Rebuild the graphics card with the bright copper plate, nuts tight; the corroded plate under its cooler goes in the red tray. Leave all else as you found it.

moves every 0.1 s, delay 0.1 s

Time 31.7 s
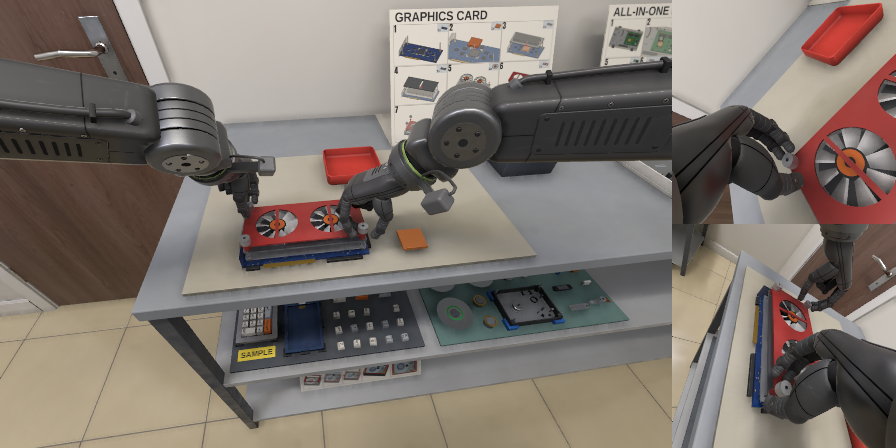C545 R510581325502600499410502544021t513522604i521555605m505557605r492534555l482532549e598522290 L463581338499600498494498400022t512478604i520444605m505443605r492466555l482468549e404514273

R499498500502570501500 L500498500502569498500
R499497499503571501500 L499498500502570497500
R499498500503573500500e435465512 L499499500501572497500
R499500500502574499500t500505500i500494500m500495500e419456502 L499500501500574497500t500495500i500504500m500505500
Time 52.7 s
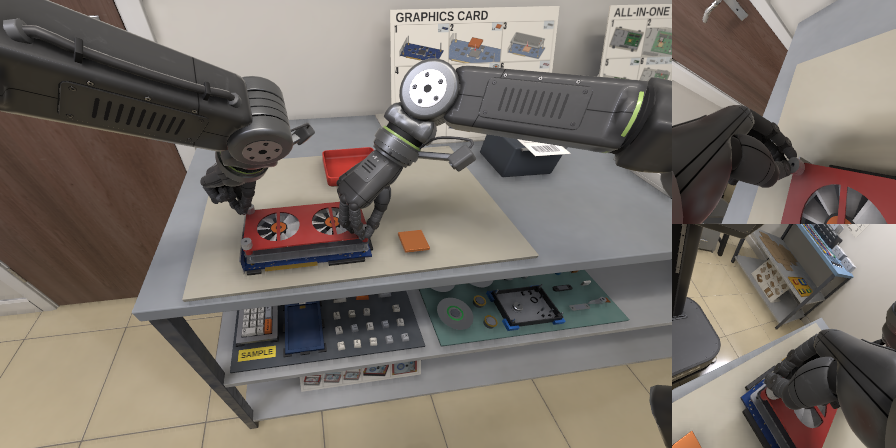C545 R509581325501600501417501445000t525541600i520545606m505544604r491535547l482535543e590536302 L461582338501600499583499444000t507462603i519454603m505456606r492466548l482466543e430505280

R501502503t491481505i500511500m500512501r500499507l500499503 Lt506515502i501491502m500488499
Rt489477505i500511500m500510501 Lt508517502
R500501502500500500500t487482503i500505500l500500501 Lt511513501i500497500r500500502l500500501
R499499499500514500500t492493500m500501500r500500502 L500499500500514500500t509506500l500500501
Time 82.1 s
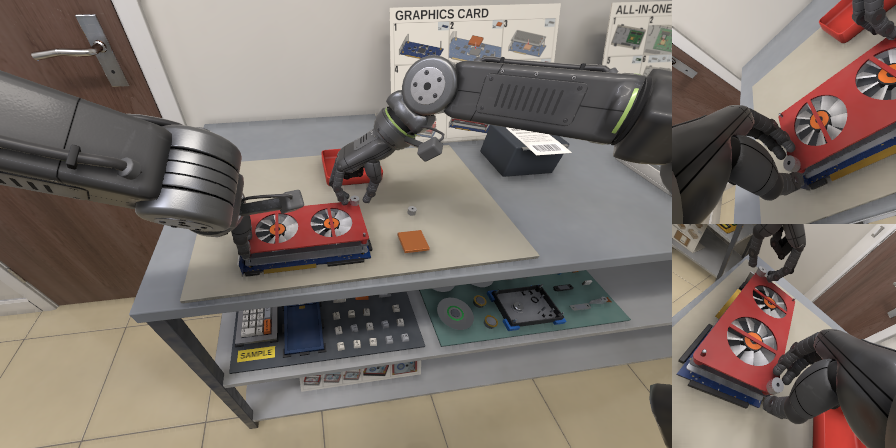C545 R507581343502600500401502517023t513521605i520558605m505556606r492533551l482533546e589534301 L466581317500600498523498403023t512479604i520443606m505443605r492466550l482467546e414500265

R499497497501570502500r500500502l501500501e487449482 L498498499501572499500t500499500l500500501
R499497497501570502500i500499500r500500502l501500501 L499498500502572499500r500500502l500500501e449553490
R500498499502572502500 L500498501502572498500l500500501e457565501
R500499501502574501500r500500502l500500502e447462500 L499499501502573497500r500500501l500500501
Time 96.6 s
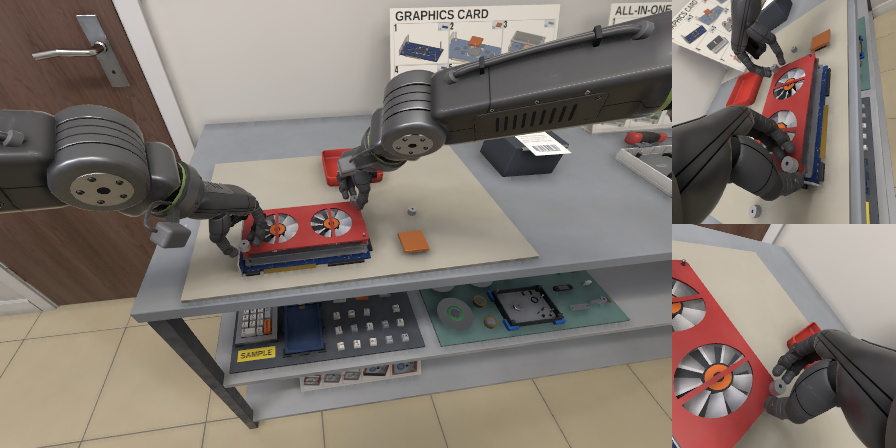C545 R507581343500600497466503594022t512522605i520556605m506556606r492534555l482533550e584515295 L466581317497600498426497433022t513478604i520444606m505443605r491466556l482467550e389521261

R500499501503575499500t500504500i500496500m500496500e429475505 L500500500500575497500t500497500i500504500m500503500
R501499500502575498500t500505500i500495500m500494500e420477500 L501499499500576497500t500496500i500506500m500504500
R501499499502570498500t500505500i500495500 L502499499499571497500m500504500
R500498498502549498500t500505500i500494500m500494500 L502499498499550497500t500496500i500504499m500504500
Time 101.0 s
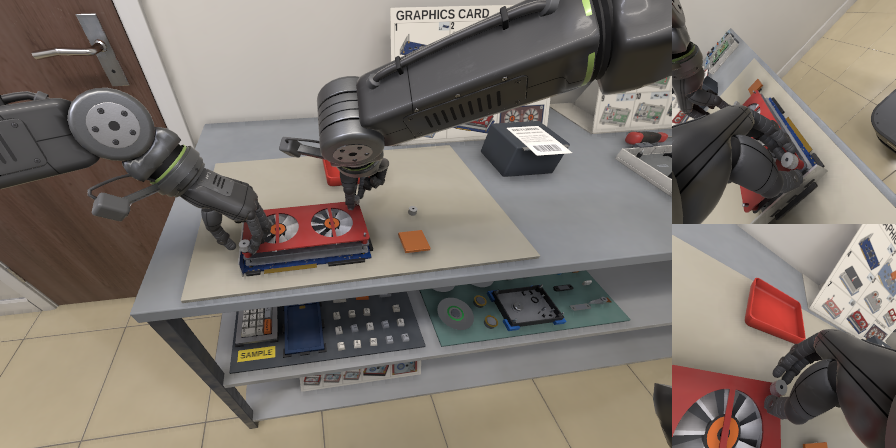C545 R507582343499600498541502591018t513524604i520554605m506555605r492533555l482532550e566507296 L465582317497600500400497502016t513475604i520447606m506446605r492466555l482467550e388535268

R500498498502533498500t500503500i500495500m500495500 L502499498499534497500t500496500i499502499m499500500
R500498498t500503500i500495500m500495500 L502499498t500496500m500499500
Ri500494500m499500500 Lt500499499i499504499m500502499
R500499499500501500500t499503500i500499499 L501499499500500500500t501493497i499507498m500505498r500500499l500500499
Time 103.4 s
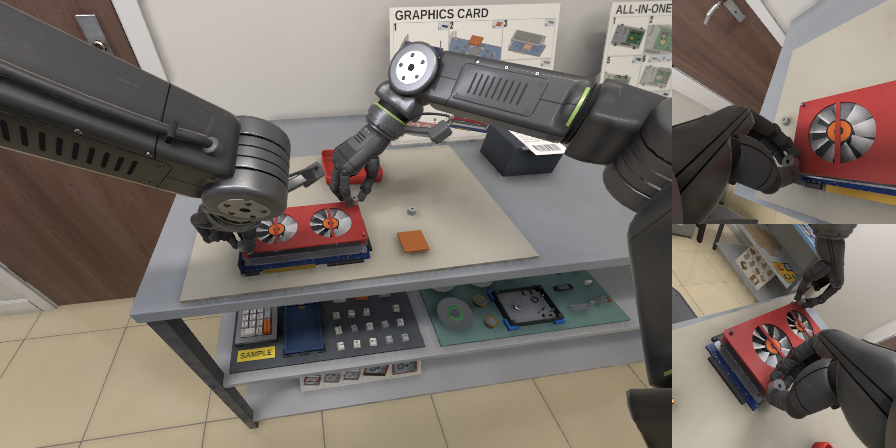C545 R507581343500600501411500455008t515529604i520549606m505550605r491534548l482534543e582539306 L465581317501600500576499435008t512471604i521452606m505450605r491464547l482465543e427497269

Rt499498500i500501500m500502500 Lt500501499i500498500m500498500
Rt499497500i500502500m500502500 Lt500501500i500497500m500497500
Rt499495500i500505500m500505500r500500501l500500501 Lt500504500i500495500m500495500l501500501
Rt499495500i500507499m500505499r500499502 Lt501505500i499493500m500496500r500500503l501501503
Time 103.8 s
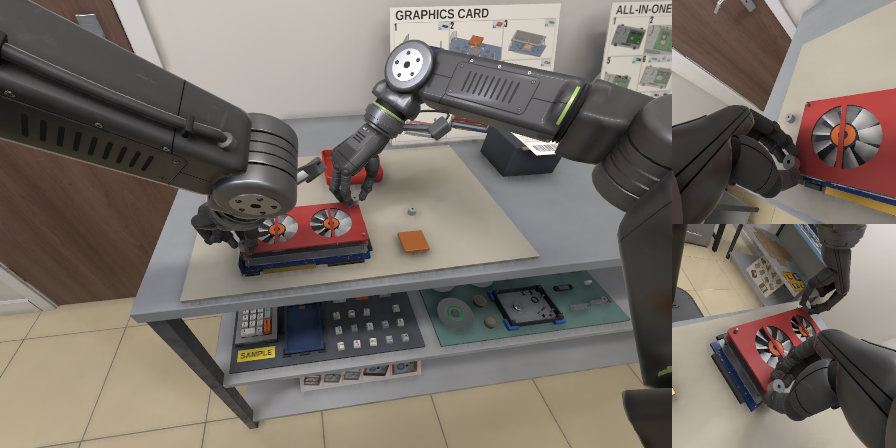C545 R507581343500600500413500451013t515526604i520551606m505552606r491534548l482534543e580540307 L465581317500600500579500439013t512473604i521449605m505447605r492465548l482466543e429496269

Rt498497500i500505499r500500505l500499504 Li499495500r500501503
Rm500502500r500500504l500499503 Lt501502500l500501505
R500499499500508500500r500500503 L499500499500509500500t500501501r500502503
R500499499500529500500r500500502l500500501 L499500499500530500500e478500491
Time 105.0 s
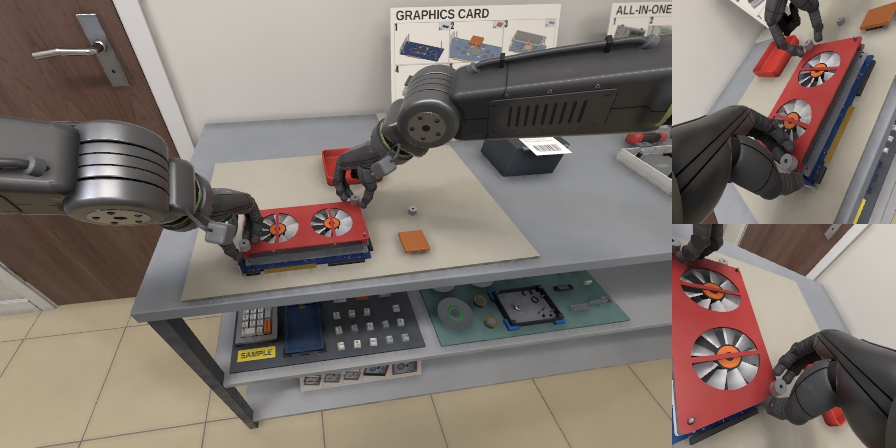C545 R507582343502600498432503573022t513522604i520557605m505556605r492533556l482533550e589520295 L466581316499600497458497409022t513478605i520443605m505444605r492466555l482467550e395512261

R499498501503572501500 L499499502502571498500
R499498501503573500500e440473508 L499499501501572497500
R500497500503574499500t500502500i500498500m500497500e428469503 L500499500500573497500t500497500i500503500m500502500
R500498499502574498500t500504500i500496500m500495500e414464494 L501499499499575497500t500494500i500505500m500504500
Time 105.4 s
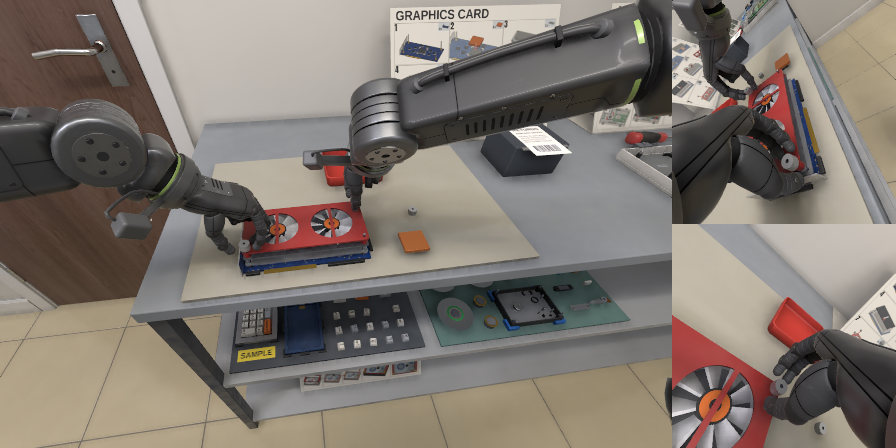C545 R507582343499600498505502600022t513522604i520557605m505556605r492533556l482533550e577513297 L465582317497600499406497466022t513478605i520443605m505444605r492466555l482467550e387529263

R500497499502571498500m500495500e416472491 L502498499499572497500
R500497499502552498500t499503500i500496500m500495500 L502498499499553497500t500495500i500505500m500504500
Rt499503500i500496500m500495500 Lt500495500i500505500m500502500
Rt500503500i500496500m500499499 Lt500495500i500506500m500499500
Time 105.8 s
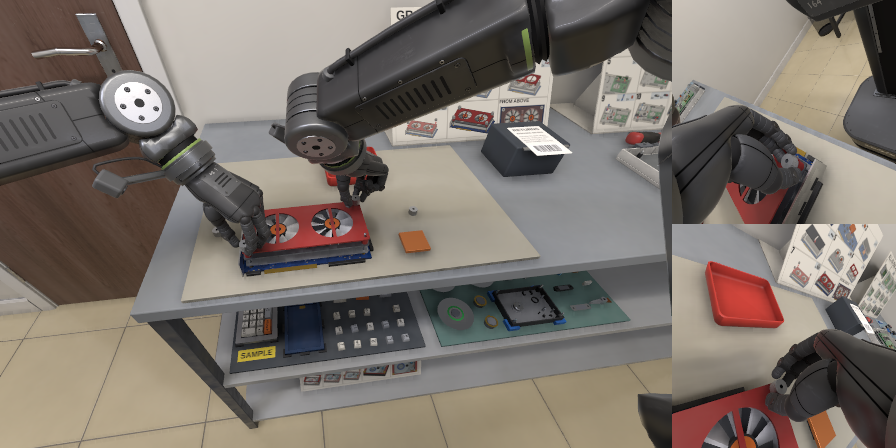C545 R507581343499600499569501573013t513526604i520552605m505552606r492533556l482533550e553503295 L465581317499600500406499535012t513472605i520448606m505447605r492466555l482467550e393538274

Rt500503500i500496500m500500499 Lt500498500i499501500m500501500
R501499499500500500500t500504500i500495500 L501499498500500500500t500493497i499503498m500503499
R501499499500497500500i499500500 L501500499500496500500t501487495i498505498m500506498r500500498l500500498
R501500499500484500500t500502499i499498499m500498499 L501500499500483500500t501488495i499505498
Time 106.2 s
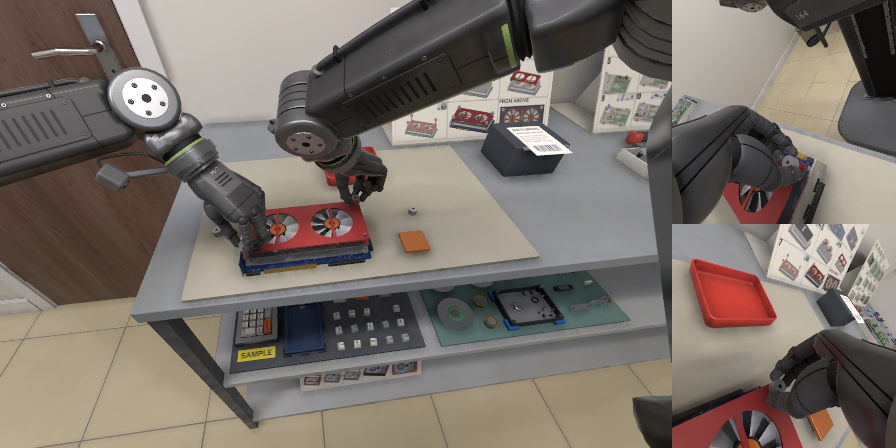C545 R507581343500600500572500569010t513528604i521549606m505552605r492533556l482533550e550503294 L465581317500600500409500541009t512471605i520451605m505449605r492466555l482467550e394538276

R501500499500468500500t501508497i499496498m500495498r500501498l500500499 L501499499500468500500t501488496r500500497
R501500499500452500500t501513495i499492497m500493497r500500497l501500498 L501499499500452500500i499505498l501500498e479489472
R501499499500441500500i499493498e561515503 L501499499500441500500t502488496m499505498r500500498
R501499499500435501500t501513496r500500498l501500498e572528505 L501499499500435500500t502486496i499506498m499506498r500500498l501500498
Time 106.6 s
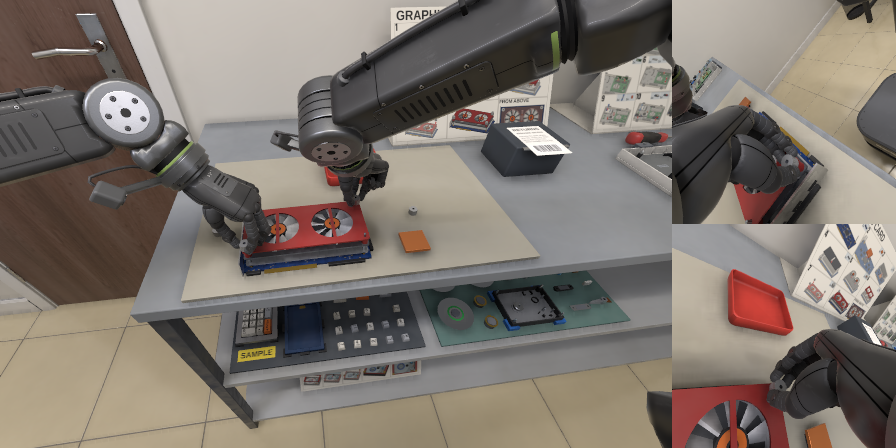C545 R507581343500600499543500590007t513529604i520548605m505550605r492534554l482533549e557503294 L465582317499600500400499504008t512470604i520451605m505449605r492466552l483467547e390537272

R501499499500432501500r500500498l501500498 L501499499501433499500t502486495i499507498m500507497r500500498l500500498
R501499499501431501500t500513496m499494498r500500498 L501499499501432499500t502486495r500500498
R501499499501431501500r500500498l500500498 L501498499501432498500r500500498l500500498
R501499500501431501500 L501498499501432498500i498508497r500499498l500499498
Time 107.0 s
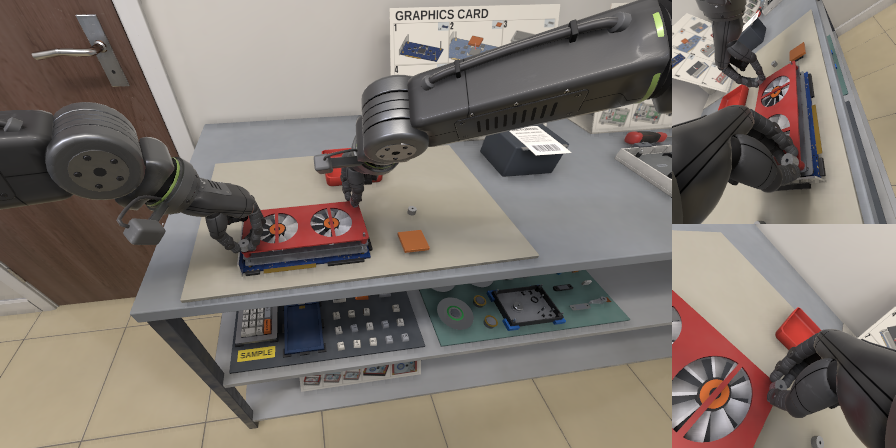C545 R507581343501600498470502595006t513530604i520548605m505551605r492534551l483533546e578511295 L465582317498600499424498435007t513469604i521451605m506449605r492467550l482467545e386527262

R501499501501431502500m500493497r500500498l500500498 L501498500502431499500
R501499501501431502500 L501499500502431499500e543463520
R500499502501431503500 L500498501502430500500
R500499501500430503500r500501498l500501499 L500499500502430501500m499507497r499499499l500499500e568456522
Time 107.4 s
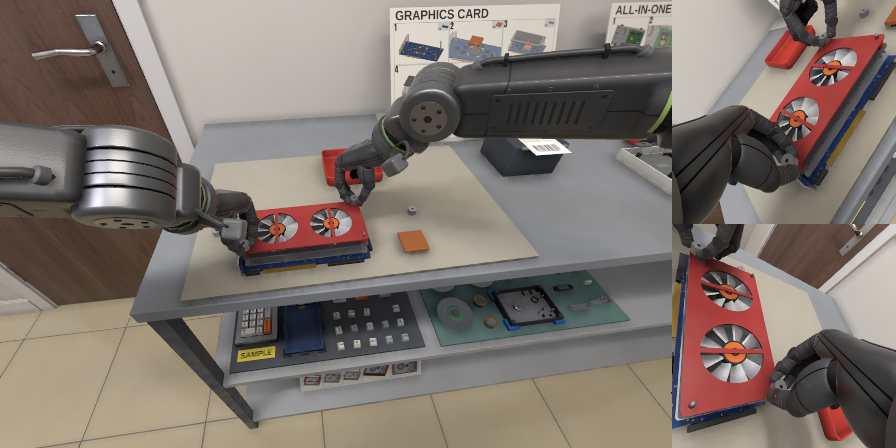C545 R507581343503600499412503547006t514530604i520547605m504550605r492533549l482533544e590524296 L465582317500600498490498401007t512469604i521451605m506449605r492466548l482466543e395515263

R500499501499431503500 L500499500501431501500e582451515
R499499500499434503500 L499499500501435502500e585454507
R498499500499442503500t498510496i499495498m500496498 L499498500501442502500t502489496i498505498m500505498
R498499499499460502500t499503499i499498499m500498499 L498498499501460502500t501496499i499502500m500501500e547485505
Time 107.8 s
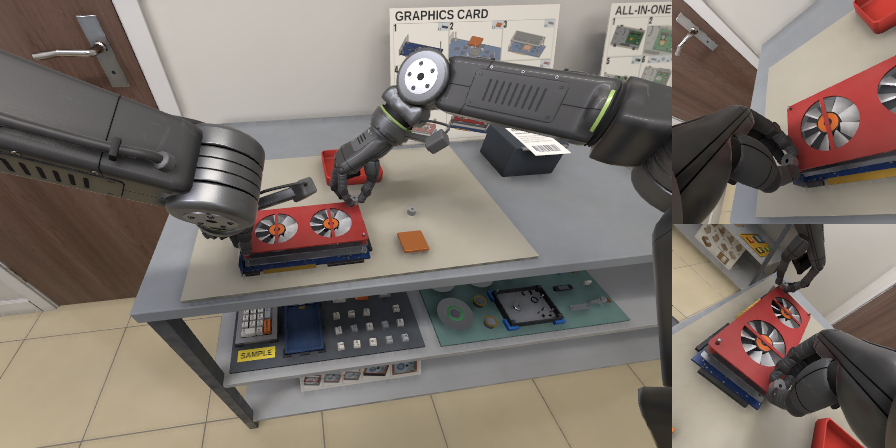C545 R507581343502600500403502475006t515530604i521548605m504550605r492534548l482534544e586537304 L465582317501600499561498420007t512470604i521451605m505450604r491465547l482465543e417500269

Rt500499500i499500500m500500499r500500501 L498499499t500500499i500499500m500499500
Rt500498500i500501500m500501500 Lt500501500i501498500m500498500
R498499499500497500500t499498500i500502500m500502500 Li500497500m500497500
Rt499498500i500502500m500503500 Lt500501500i500497500m500497500
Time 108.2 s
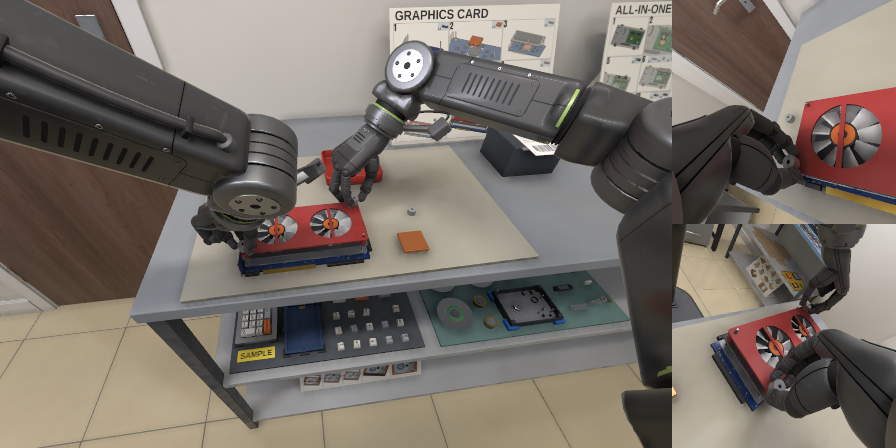C545 R507581343500600500413500451010t515528604i520550606m504551605r492534549l482534544e580541307 L465582317500600500579500439011t512473604i521450605m505448605r491465547l482465543e429496270

R499500499500503500500t499495500i500507500m500505500r500500501l500500501 L500499499500504500500t500504500i500495500m500495500r500500501l500501501
R499500499500523500500t498494500r500499503l500499503e516494491 L500499499500523499500t500505500i500495500m500497500r501502503
R500500499500545500500t498496500m501503501r500499504 L500499499500545499500r500501505l500502505
R500498498500562500500l500499505e534477475 L500500498500562499500i499498500e438517485
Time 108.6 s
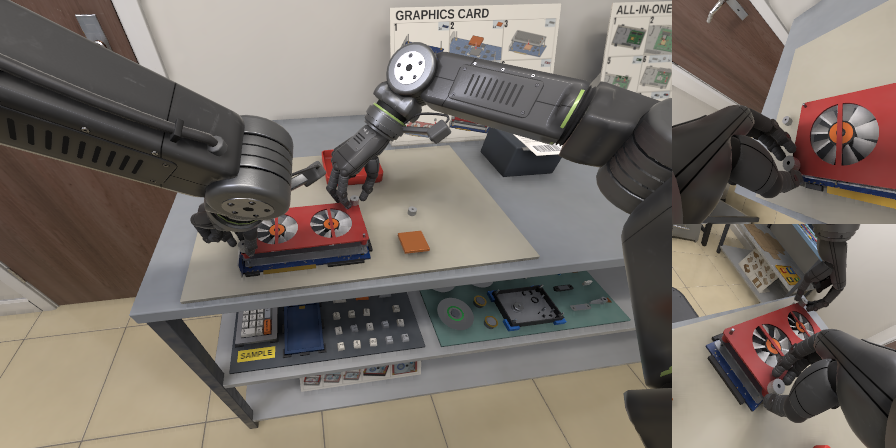C545 R507582343501600500408501462021t514522604i521556605m504556605r492534551l482533545e581540306 L465581317500600499571499429020t512477605i521444605m505444605r492466549l482466544e428496269

R499498498500569501500t499500500i499500500 L500499497501570500500r500500502l500500503e426530484
R499498498500572502500r500500502 L500499498501572500500r500500502l501500501e422542484
R499498498501571502500 L499500499501572499500l501500501e427550483
R499498497501571502500e488452483 L498500499501571499500r500500502
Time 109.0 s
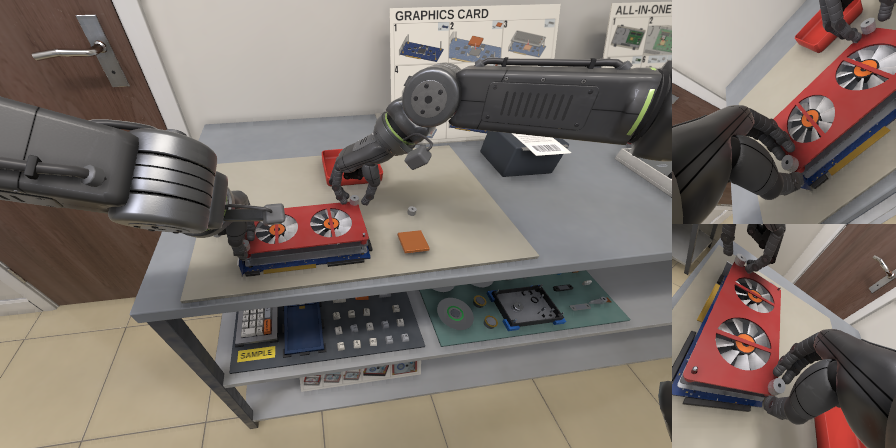C545 R507582343502600499407502536022t513522604i520556605m505557605r492533554l482533549e591531299 L466581317500600498503498400022t512478605i520443605m505444605r492466553l482467548e407503264

R499497498501570502500r500500501 L498499500502571498500r500500502l500500502e449553488
R499497499502571502500 L499498500502571498500e459562499
R500497501502572501500r500501501 L499498502502571498500
R500498501503573500500 L498499501501572498500
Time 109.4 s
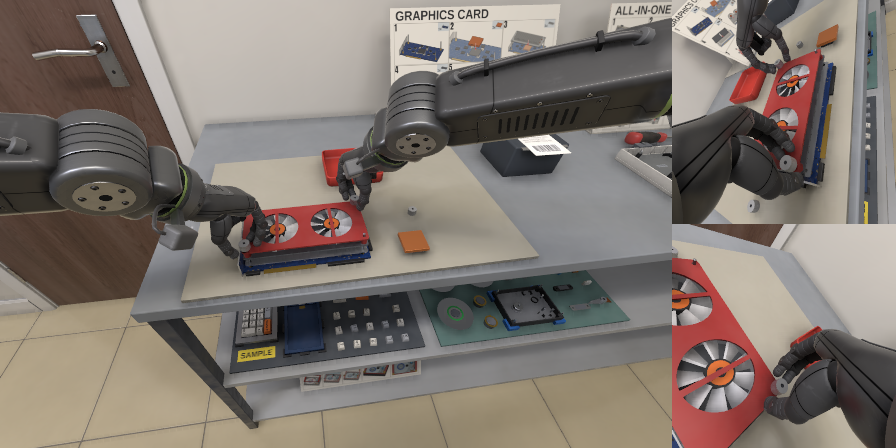C545 R507582343500600497460502591022t513522604i520556605m505557605r492533555l482533550e585516295 L466582316498600498431497428022t512478605i520443605m505444605r492466555l482467550e390520261

R500498501503574499500t500501500i500499500m500498500e433475507 L499499501500573497500t500498500i500501500
R500498500502574498500t500505500i500495500m500494500e420471499 L500499499499574497500t500494500i500505500m500504501
R500498499502574498500e415473493 L502499499499575496500
R500497499502558498500t500505500i500495500m500494500 L502498498499559496500t500495500i500505500m500504500
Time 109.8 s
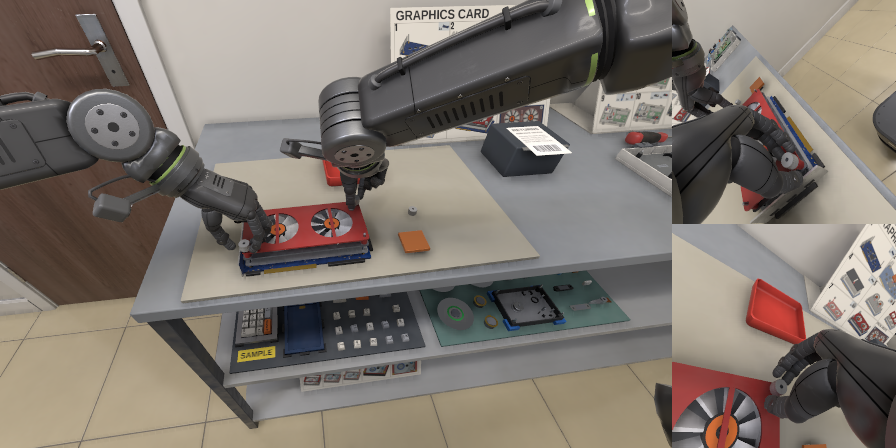C545 R507582343499600498539502592017t513524604i520554606m505553606r492534555l482533550e566507296 L465582317497600500400497500017t512475605i520446605m505445605r492466555l482467550e388535268

R500497499502536499500t500504500i500494500m500494500 L503498498499536497500t500495500i500505500m500506500
Rt500504500i500495500m500499499 Lt500495500i500505500m500501500
Rt500499500i500494500 L502499498t500497500i500502500
R501499498500501499500t500502499i500498499m500495498 Lt501494498i499502499m500502498
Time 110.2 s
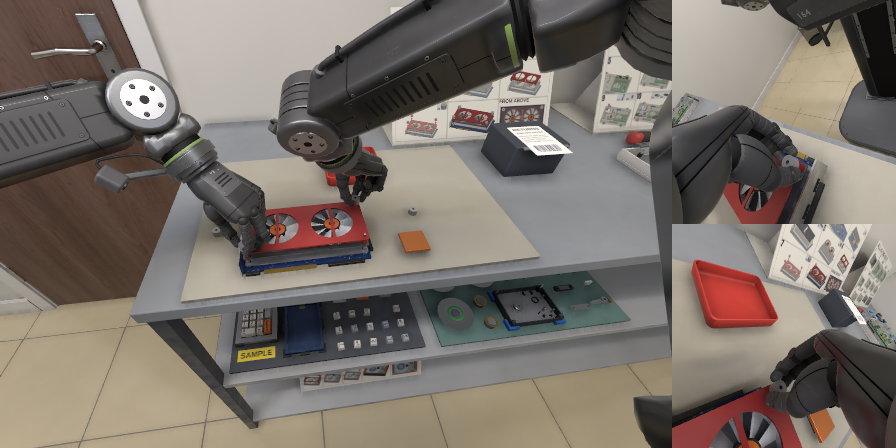C545 R507581343499600500572500569010t513527605i520549606m506551606r492534555l482533550e550503294 L465581316500600500408500540010t512472605i520450606m505449606r492466555l482467550e393539276

R501499498500499499500t501508498i499496498m499492498r500500499 L501500499500499500500t501488495i499503498m500505497r500500498l501500498
R501499498500488500500t501513496i498494497m499490497r500500497l501500498e506497498 L501500499500488500500t501490496m500504498
R500499498500473500500t501516495i498492497m499490496 L501499499500473500500t501489496m500504499r500500497
R501499498500456500500 L501499499500456500500m500504499l501500498
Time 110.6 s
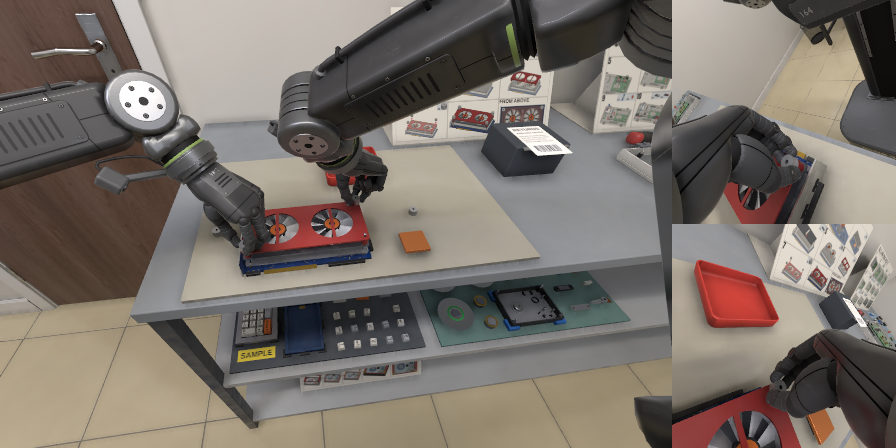C545 R507581343500600500568500573007t513529604i520548605m505550606r492534554l482533549e550503294 L465582316500600500406500534008t512471604i520451605m505449605r492466554l483467549e393539275

R501499498500444500500t500514495r500500498l501500498e558513503 L501499499500444500500r500500498e479483468
R501499498500436501500r499500498e573528507 L501499499500436500500t501489496i499504499m500505498r500500498l500500498
R501499499500432501500r499500498l500500498e579541508 L501498499501433500500t502487496i499505499m500506498r500500498l500500498
R501499499501431501500 L501498499501432499500t502486495i499507498m500507497r500500498l500500498
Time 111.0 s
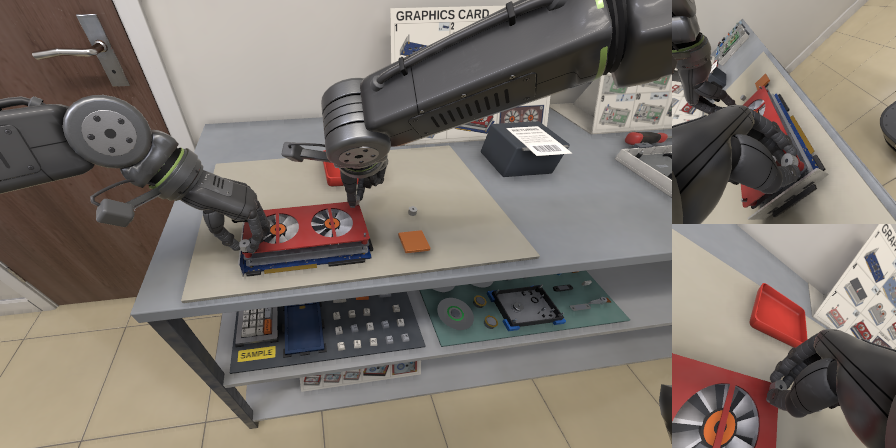C545 R507581343501600499514501599006t514529604i520548605m505550606r492534551l483533546e566505294 L465582317498600499404498473008t512470604i520450605m505449605r492466551l483467546e387534267

R501499499501431501500t499513495m500490495r500500498l500500498 L501498499501432498500r500500498l500500498
R501499499501431501500 L501499498501432498500t501486495r500500498
R501499500501431502500 L501499499501431499500r500499498l500499499
R501499501501431502500r500501498l500501499 L501498500502431499500l500499499
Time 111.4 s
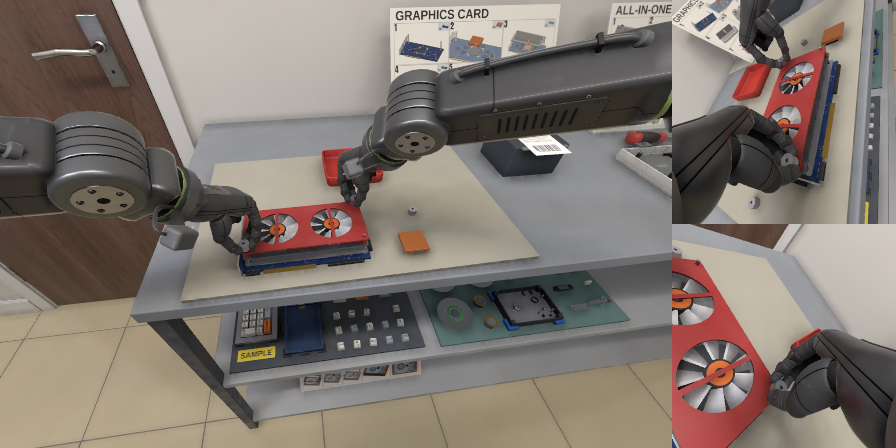C545 R507581342502600498441503580007t513529604i519547605m505550606r492534549l482533545e586517295 L465582316499600498448498414007t513470604i521450605m505449605r492467549l482467544e389521261

R501499501501431503500 L501498501502430500500
R501499501500430503500i499495498 L501498500502430501500e561461525
R501499501500430503500 L500499500501430501500e580449516
R500499500499433503500e471527525 L500499500501434502500r500499499l500499499e588448507
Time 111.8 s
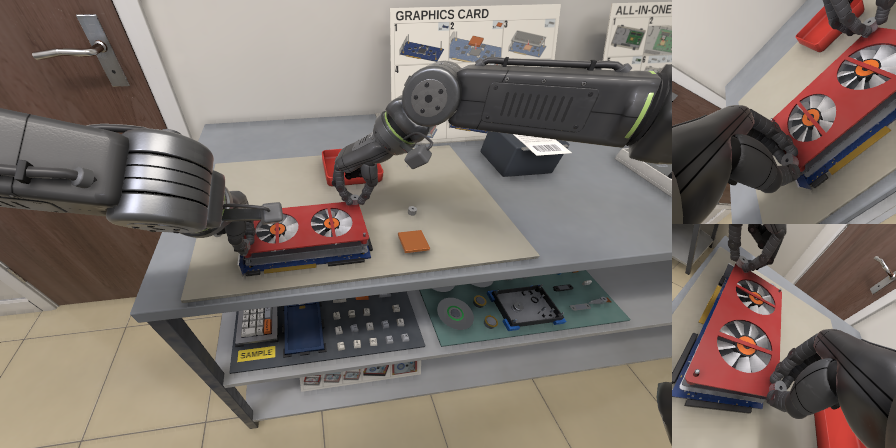C545 R507581343503600500401503517007t513528604i520547605m505549605r492535548l482534544e591532299 L466581317501600498523498403007t513470604i521450605m506449605r492466548l482466544e402511267

R500499500499438503500 L499498500501438502500e585458502
R499499500499454503500 L499498500501454502500e564473500
R499499500500472502500 L499498499501472501500
L499499499
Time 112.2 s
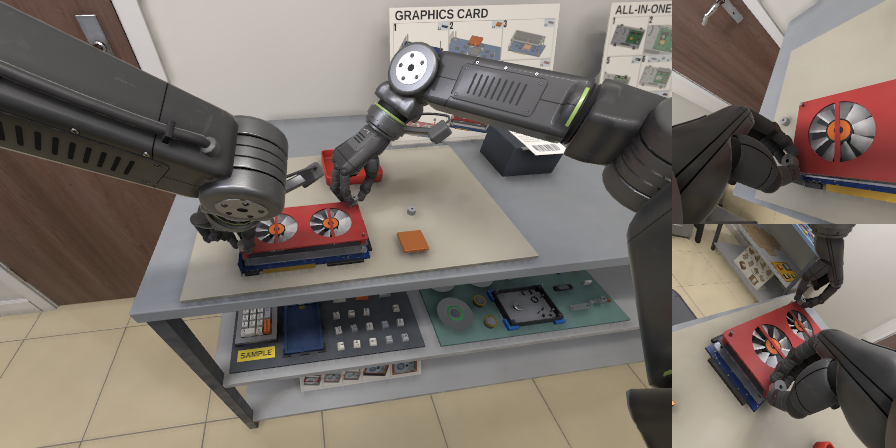C545 R507581343500600500410500456007t513529604i520547605m505549606r492535548l482534544e582539306 L465581317501600500575499434007t513470604i521451605m506450605r492465547l482465543e427496269

hold
hold
hold
R498498499 L499498499
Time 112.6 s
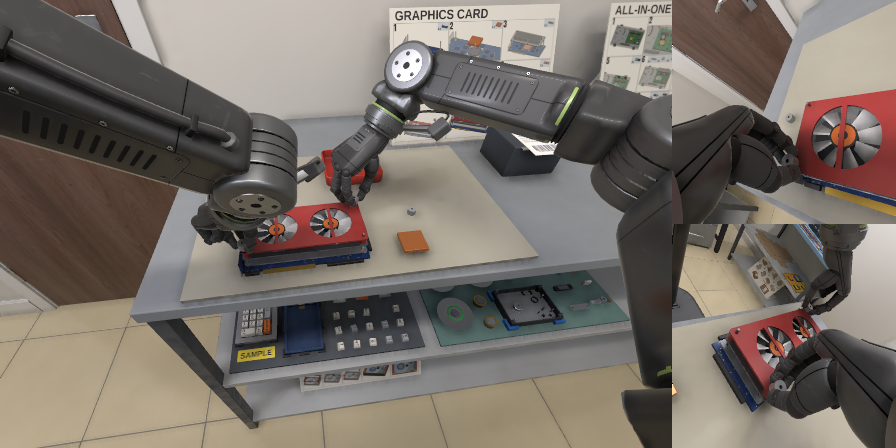C545 R507581343500600500414500449007t513529604i520547605m505549606r492535548l482534544e580540308 L465581317501600501580500440007t513470604i521451605m506450605r492465547l482465543e431495268

R498497500 L499497499
R499495500t498514495i499494498r500501499l500501499 L499496499
R499495500 L499496499
hold
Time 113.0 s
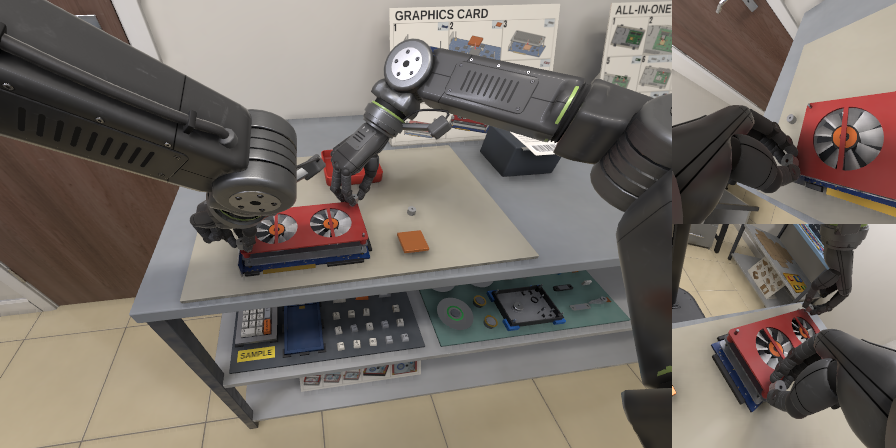C545 R507581343500600500414500449007t513529604i520547605m505549606r492535547l482534543e580540307 L465581317501600500580500440007t513470604i521451605m506450605r492465547l482465543e431494268

hold
hold
R501494499500502500500 L499494498
R503490501500505500500t502514496i499496499m499489495r500501500 L497490499500501500500
